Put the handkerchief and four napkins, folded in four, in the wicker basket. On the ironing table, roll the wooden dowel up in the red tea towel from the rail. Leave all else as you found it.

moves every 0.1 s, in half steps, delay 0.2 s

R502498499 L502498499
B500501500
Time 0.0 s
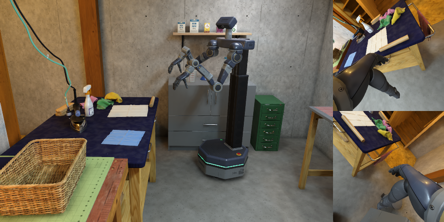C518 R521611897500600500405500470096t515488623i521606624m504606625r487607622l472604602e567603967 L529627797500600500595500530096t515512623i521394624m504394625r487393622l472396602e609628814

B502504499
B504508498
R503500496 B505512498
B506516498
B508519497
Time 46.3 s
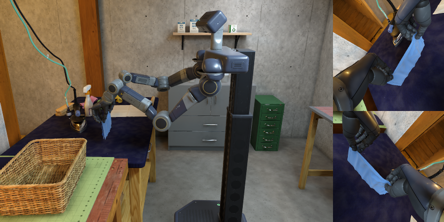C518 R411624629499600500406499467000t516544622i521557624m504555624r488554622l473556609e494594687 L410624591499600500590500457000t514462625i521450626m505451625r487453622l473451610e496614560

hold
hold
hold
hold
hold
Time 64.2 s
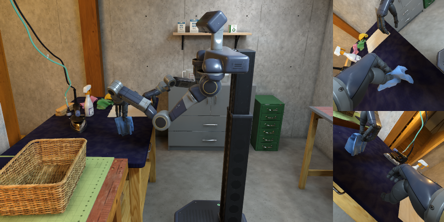C518 R466629662474596494406474478049t515515624i521579626m504579625r487579622l472582610e563605720 L438628609500600500494500400000t514462626i521449626m504448626r488453621l473451609e495613561

hold
L501500497
hold
hold
hold
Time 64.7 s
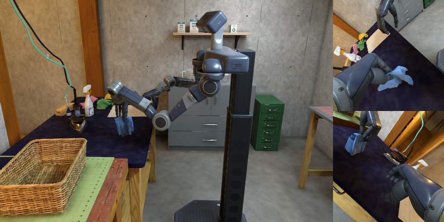C518 R466629662474596494406474478049t515515624i521579626m504579625r487579622l472582610e563605720 L438628609500600500494500400000t514462626i521449626m504448626r488453621l473451609e495613561

hold
hold
hold
hold
hold
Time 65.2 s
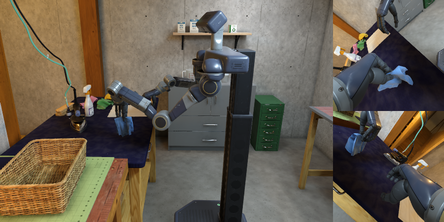C518 R466629662474596494406474478049t515515624i521579626m504579625r487579622l472582610e563605720 L438628609500600500494500400000t514462626i521449626m504448626r488453621l473451609e495613561

hold
hold
hold
hold
hold
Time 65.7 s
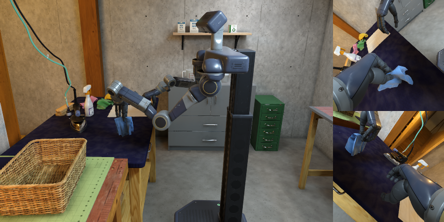C518 R466629662474596494406474478049t515515624i521579626m504579625r487579622l472582610e563605720 L438628609500600500494500400000t514462626i521449626m504448626r488453621l473451609e495613561

L503494496
L500470487502496499500
L497444475503490501500
L493436468503490501500
L492436466503490501500
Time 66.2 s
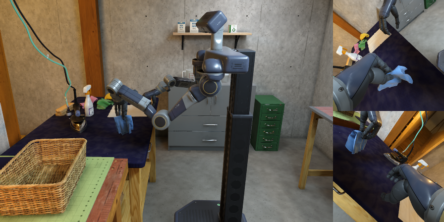C518 R466629663474596494406474478049t515515624i521579626m504579625r487579622l472582610e563605720 L437622606500600501498501400000t514462626i521449626m504448626r488453621l473451609e494611560

L491438464503490501500
L490442461504490498500
L489446459504490498500
L488448457503490501500
L487452455503490501500e481470462
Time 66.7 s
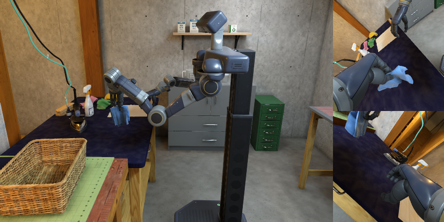C518 R466629662474596494406474478049t515515624i521579626m504579625r487579622l472582610e563605720 L434605596500600504508504400000t514462626i521449626m504448626r488453621l473451609e488604557

L486456453502490499500e482468444
L485458452502488499500e486468440
L484460450503488501500e490468443
L482462444503488501500e491464442
L480464441503488501500e492462444
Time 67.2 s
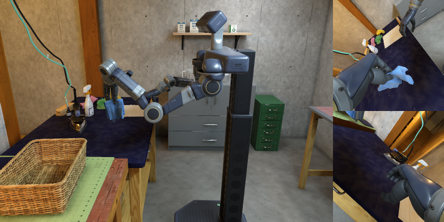C518 R466629662474596494406474478049t515515624i521579626m504579625r487579622l472582610e563604720 L429593583499600506518506402000t514462626i521449626m504448626r488453621l473451609e484596544

L477464440501486502500e495462453
L476466438501486502500
L474468435503488501500
L473472431503488501500
L469474428501488502500
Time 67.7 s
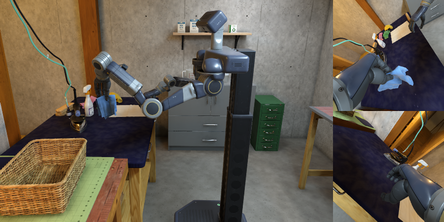C518 R466629662474596494406474478049t515515624i521579626m504579625r487579622l472582610e563604720 L422583566498600507530508405000t514462626i521449626m504448626r488453621l473451609e483586532

L471478432500488500500
L484486459
L498496487
hold
hold
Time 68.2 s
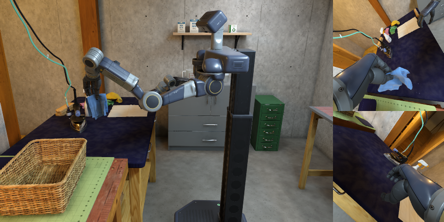C518 R466629662474596494406474478049t515515624i521579626m504579625r487579622l472582610e563604720 L416579553497600508537508408000t514462626i521449626m504448626r488453621l473451609e482578527

hold
hold
hold
L503498501
hold
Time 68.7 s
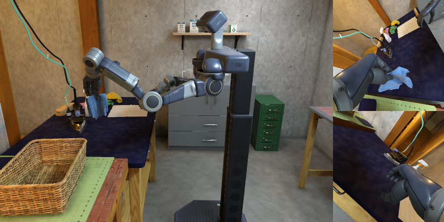C518 R466629662474596494406474478049t515515624i521579626m504579625r487579622l472582610e563604720 L416579553497600508537508408000t514462626i521449626m504448626r488453621l473451609e482578527

hold
hold
hold
hold
hold
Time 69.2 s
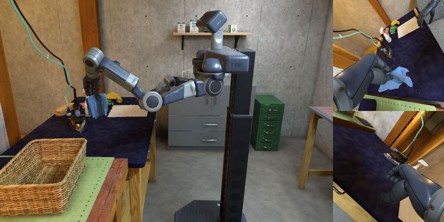C518 R466629662474596494406474478049t515515624i521579626m504579625r487579622l472582610e563604720 L416579553497600508537508408000t514462626i521449626m504448626r488453621l473451609e482578527

B500504498
B500511496
R503498496 B500519492
R503496492502500499500 B500528489
B500536486
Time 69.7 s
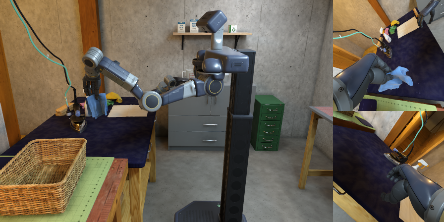C518 R466629660474596494406474479049t515515624i521579626m504579625r487579622l472582610e564604716 L415579552497600507536508407000t514462626i521448626m504448626r488453621l473451609e481578524

B500542483
B500548481
B500554479
R502500499 B500558477
B501562475
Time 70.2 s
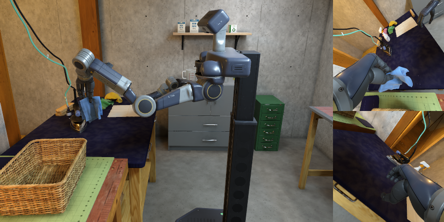C518 R469629642474597496405474485049t515515624i521579626m504579625r487579622l472582610e570604691 L410579538498600508530508405000t514462626i521448626m504448626r488453621l473451609e475578505

B501565474
B501566473
B501567473
B501567473
B500566474
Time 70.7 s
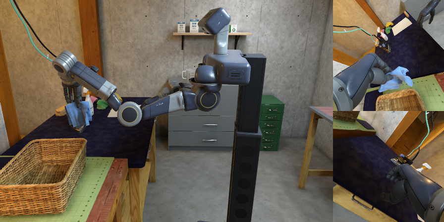C518 R471629616474597499403474495049t515515624i521579626m504579625r487579622l472582610e576604655 L401579518498600508520508402000t514462626i521448626m504448626r488453621l473451609e462578480

B500563475
B501560476
B501555477
B500550479
B500544482
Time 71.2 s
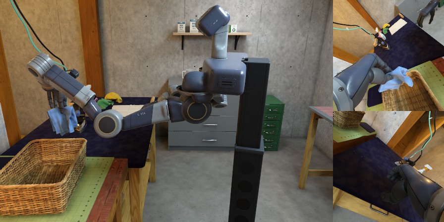C518 R470628591474597502403474505049t515515624i521579626m504579625r487579622l472582610e579604620 L391579500499600508510508401000t514462626i521449626m504448626r488453621l473451609e448578457

B500538485
B500531488
B500523491
B500514494
B500506497
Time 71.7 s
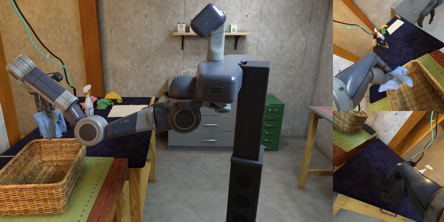C518 R468628577474597503404474510049t515515624i521579626m504579625r487579622l472582610e579604600 L385579490500600508505508400000t514462626i521448626m504448626r488453621l473451609e439578444

hold
hold
hold
hold
hold
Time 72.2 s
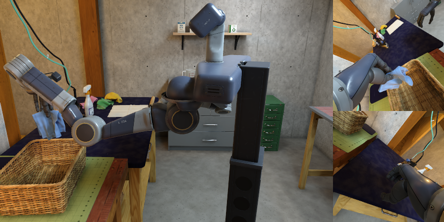C518 R468629577474597503404474511049t515515624i521579626m504579625r487579622l472582610e579604598 L385579491500600508504508400000t514462626i521448626m504448626r488453621l473451609e439578443

hold
hold
hold
hold
hold
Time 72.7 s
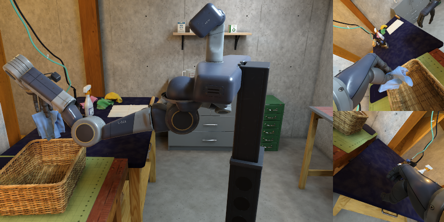C518 R468629576474597503404474510049t515515624i521579626m504579625r487579622l472582610e579604598 L384579490500600508504508400000t514462626i521448626m504448626r488453621l473451609e439578443

L498520510
L494542523498500501500
L494552528
L494550525498500501500
L495548521
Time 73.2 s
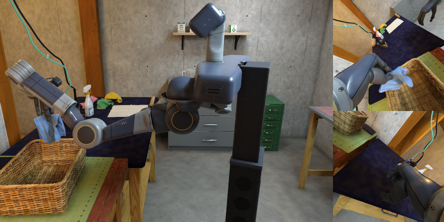C518 R468629576474597503404474510049t515515624i521579626m504579625r487579622l472582610e579604598 L383587495500600507504507400000t514462626i521448626m504448626r488453621l473451609e439582445

L496546515498498501500
L498544510
L499544507498500501500
L502544504
L502546499
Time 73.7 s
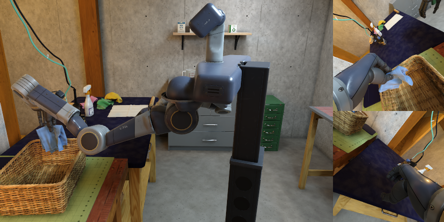C518 R468629576474597503404474510049t515515624i521579626m504579625r487579622l472582610e579604598 L382600499499600505505505400000t514462626i521448626m504448626r488453621l473451609e441588447

L503546496
L503544496
L503542496
L501542497
L501538497
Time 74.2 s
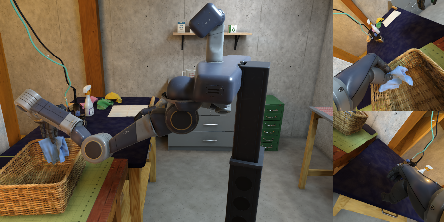C518 R468629576474597503404474510049t515515624i521579626m504579625r487579622l472582610e579604598 L382613499499600505505505400000t514462626i521448626m504448626r488453621l473451609e444596447

L503536496
L502534490502500499500
L504532485504500500500
L504528476507500501500
L505528469507500501500
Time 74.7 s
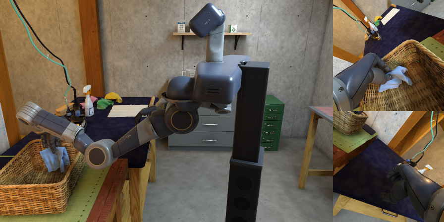C518 R468629576474597503404474510049t515515624i521579626m504579625r487579622l472582610e579604598 L381623498500600506505506400000t514462626i521448626m504448626r488453621l473451609e446600446

L504528462504500500500
L504526462504500500500
L504524462506500499500
L504522462506500499500
L503520465504500500500
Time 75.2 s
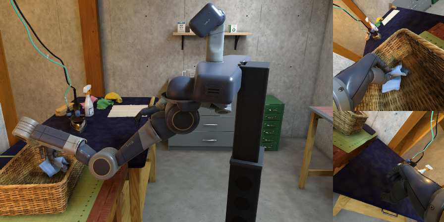C518 R468629576474597503404474510049t515515624i521579626m504579625r487579622l472582610e579604598 L382631489499599512505512401000t514462626i521448626m504448626r488453621l473451609e450606441

L504518467504500500500
L504518467504500500500
L505518469503500501500
L505516469503500501500
L505516469504500500500
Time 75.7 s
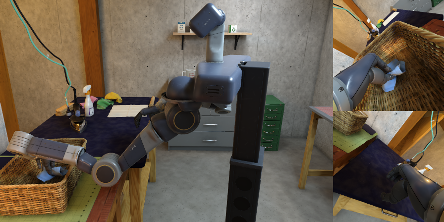C518 R468629576474597503404474510049t515515624i521579626m504579625r487579622l472582610e579604598 L383637479499599517505517402000t514462626i521448626m504448626r488453621l473451609e454610436

L502514468504500500500
L503512470504500500500
L502506481503500501500
hold
L502498499
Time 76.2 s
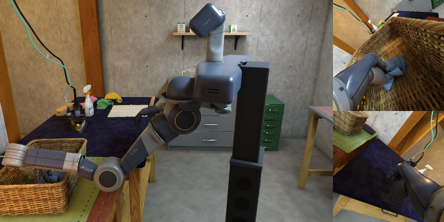C518 R468629576474597503404474510049t515515624i521579626m504579625r487579622l472582610e579604598 L383641472499598521505521402000t514462626i521448626m504448626r488453621l473451609e455611433

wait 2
Lt502487495i500503498m500500498r499495501l499495500
Lt501502498i500492499m500491499r500487501l498489501
Lt501512499i500484500m500485500r500484501l499483500
Lt501515499i500482499m500485500r500483500l500484500
Li500488499m500491500r500490499
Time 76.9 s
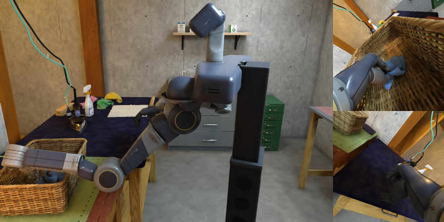C518 R468629576474597503404474510049t515515624i521579626m504579625r487579622l472582610e579604598 L383641471499598520505520402000t514461625i521447626m504445625r487448622l472446610e455611433

Lt500505500i500496500r500494499l501494499
hold
Lr500498500
L502498495498500501500l500499500
L502496490496500500500
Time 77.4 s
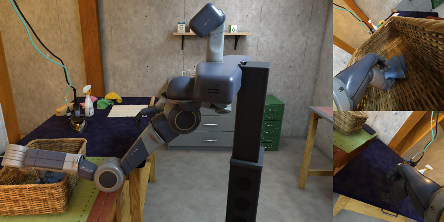C518 R468629576474597503404474510049t515515624i521579626m504579625r487579622l472582610e579604598 L383641472499598520505520402029t515475624i521431626m504431625r487432621l472430609e455611433

L504494485496500500500
L504492480494500501500t500501500m500499500
L504490480493500499500
L503488483493500499500t500502500i500498499m500498500r500498500l500498500
L503486487t500502500i500498500
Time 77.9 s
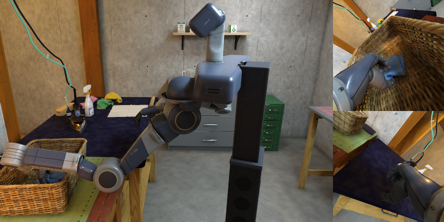C518 R468629576474597503404474510049t515515624i521579626m504579625r487579622l472582610e579604598 L383640468499599516505516401029t515475624i521431626m504431625r487431621l472429609e455611432

L502480490496500500500t500503500i500496500m500497500r500497500l500496500e495490489
L503472492493500499500
L504468494493500499500t500503500i500497500m500497500r500497500l500497500
L503464496494500501500
L502460499496500500500t500503500i500497500m500497500r500497500l500497500
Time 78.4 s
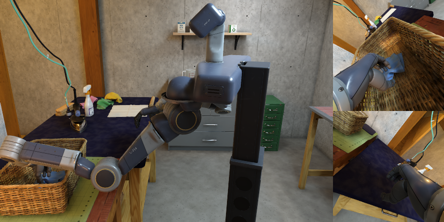C518 R468629576474597503404474510049t515515624i521579626m504579625r487579622l472582610e579604598 L383634465500600510505510401036t515478624i521427626m504428625r487427621l472425609e453608430

L501458502496500500500i500498500
L500456504496500500500t500503500i500498500m500497500r500497500l500497500
L495454509496500500500
L493450512496500500500t500503500i500498500m500498500r500497500l500498500
L491446518496500500500i500498500
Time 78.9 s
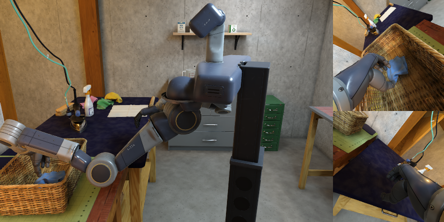C518 R468629576474597503404474510049t515515624i521579626m504579625r487579622l472582610e579604598 L383623465499600505505505400043t515482624i521424626m504424625r487423621l472421609e449603430

L490442521496500500500t500503500i500497500m500498500r500498500l500498500
L489440523496500500500
L489442523496500500500
L494464514
L499488503
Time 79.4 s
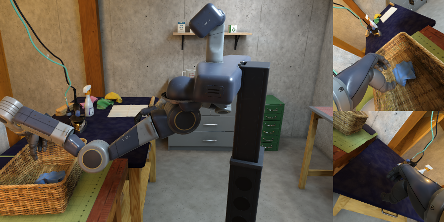C518 R468629576474597503404474510049t515515624i521579626m504579625r487579622l472582610e579604598 L379608470500600501505501400049t515486624i521421626m504421625r487421621l472419609e443591434

hold
hold
hold
hold
Lt500503501i499496501m500504498r500501500
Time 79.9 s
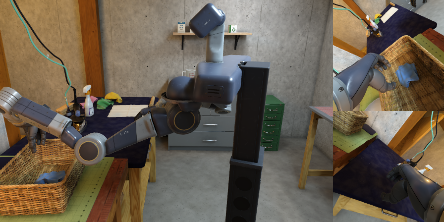C518 R468629576474597503404474510049t515515624i521579626m504579625r487579622l472582610e579604598 L379605471500600500505500400050t515486624i521421626m504421625r487421621l472419609e442589434

Lt500511501i497487501m501521488r501513496l501506500
Lt500519500i495479499m502533469r502533478l505528492
Lt500522498i495479497m502529460r502536458l507542471
Lt501517498m502515466r501523454l505534456
Lm501504483r500508469l502514461
Lm500502493r501501489l500501479
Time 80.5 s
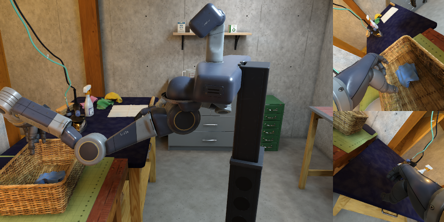C518 R468629576474597503404474510049t515515624i521579626m504579625r487579622l472582610e579604598 L379605471500600500505500400065t515507624i516398625m506455589r489457590l478455592e442589434

Li500499500m500500495r501500498l501500495
Lr501500498l501500498
Lm500499497l501500498
Ll500500498
L503498501500498500500t500497501i500504501r500500498l500499499
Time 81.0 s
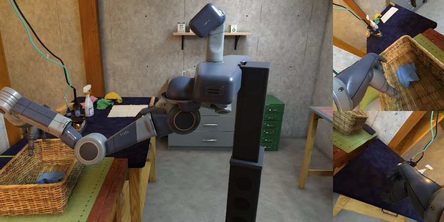C518 R468629576474597503404474510049t515515624i521579626m504579625r487579622l472582610e579604598 L379605471500600500505500400072t515512623i515394624m506457575r490460569l479462562e442589434

L504498509500484500500t500492502r500500498l500499499
L507500519500470500500t500493502i500502501
L509500522500464500500i500505501
L508502521500462500500t500493501i500510502m500500498r500500498l500500499
L506502522500462500500t500497500i500507501m500500499r499500500l500501500
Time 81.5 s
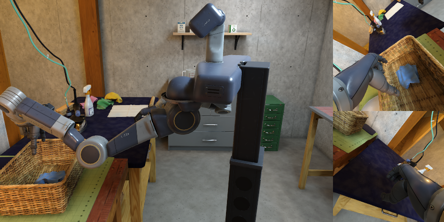C518 R468629576474597503404474510049t515515624i521579626m504579625r487579622l472582610e579604598 L379605474500600500520500402064t515506625i515397625m506456574r490460566l479461559e445595435

L506504522500462500500i500504499m500500501
L507504519500462500500t500499499i500502499m500500501r500500501l500500501
L506506517500462500500t500494499i500503499
L506506517501462502500t500497499i500505500
L506506517500464500500t499494500i499506500e512518505
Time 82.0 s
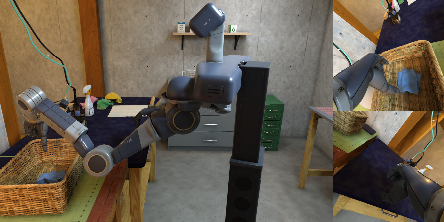C518 R468629576474597503404474510049t515515624i521579626m504579625r487579622l472582610e579604598 L381606480500600500555500416054t516501625i515407625m506457574r490460566l479461560e449603438

L505508515500464500500t499494500i499506500
L505510515500462500500i500506500
L505512515500464500500t500495500i500505500
L505514515500466500500t500496500i500506500
L507520514500466500500t500496500i500504500
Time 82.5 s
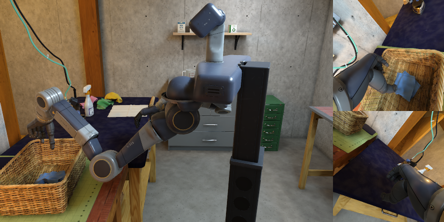C518 R468629576474597503404474510049t515515624i521579626m504579625r487579622l472582610e579604598 L382609485500600500581500441041t515492624i515416625m506456574r490460566l478461560e452609441

L507526514500466500500t500496500i500505500
L505530511500466500500t500496500
L505532511500468500500t500496500i500505500
L504530509500468500500t500496500
L504530507498470501500t500496500i500503500
